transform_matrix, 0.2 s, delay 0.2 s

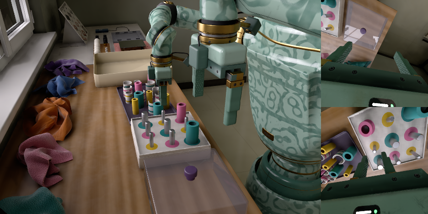R 493 -147 139, -1 0 -100, 24 97 0, 36. L 528 229 309, 0 0 -100, 0 100 0, 110. Base. Camera 774 638 552, -29 -83 -47, -94 34 -2
right matrix: -0.970 0.242 -0.005 0.493 0.242 0.970 -0.002 -0.147 0.004 -0.003 -1.000 0.139; gripper: 0.036
left matrix: -1.000 -0.001 0.000 0.528 -0.001 1.000 -0.001 0.229 0.000 -0.001 -1.000 0.309; gripper: 0.110
base: 0.000 0.000 0.000

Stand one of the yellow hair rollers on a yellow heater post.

right matrix: -0.962 0.273 -0.005 0.523 0.273 0.962 -0.005 -0.243 0.004 -0.006 -1.000 0.133
left matrix: -1.000 -0.001 0.000 0.528 -0.001 1.000 0.000 0.229 0.000 0.000 -1.000 0.309
